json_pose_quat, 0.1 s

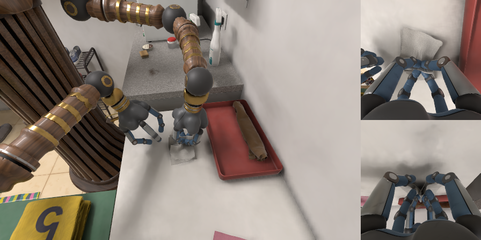R 566 -95 877, 44 12 -89, 43 84 32, 44, tips 0 -32 179, 32 0 179, 0 32 179, -32 0 179. L 688 -63 861, -17 -5 -99, 50 86 -12, 5, tips 0 13 175, 12 3 175, -2 -12 174, -13 -2 175. Base. Camera 834 -444 1419, -26 62 -74, 94 33 -5
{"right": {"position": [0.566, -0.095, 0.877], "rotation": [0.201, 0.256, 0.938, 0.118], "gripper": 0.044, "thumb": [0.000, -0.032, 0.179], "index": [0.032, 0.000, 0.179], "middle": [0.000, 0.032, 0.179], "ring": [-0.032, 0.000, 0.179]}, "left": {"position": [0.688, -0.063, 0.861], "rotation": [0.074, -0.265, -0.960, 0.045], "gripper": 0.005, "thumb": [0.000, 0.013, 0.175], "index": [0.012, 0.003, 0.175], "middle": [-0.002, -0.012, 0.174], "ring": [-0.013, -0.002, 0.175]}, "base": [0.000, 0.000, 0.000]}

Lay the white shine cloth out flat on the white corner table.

{"right": {"position": [0.565, -0.095, 0.881], "gripper": 0.045}, "left": {"position": [0.689, -0.064, 0.869], "gripper": 0.000, "thumb": [0.000, 0.000, 0.167], "index": [-0.008, 0.000, 0.161], "middle": [0.000, 0.008, 0.162], "ring": [0.008, 0.000, 0.162]}}
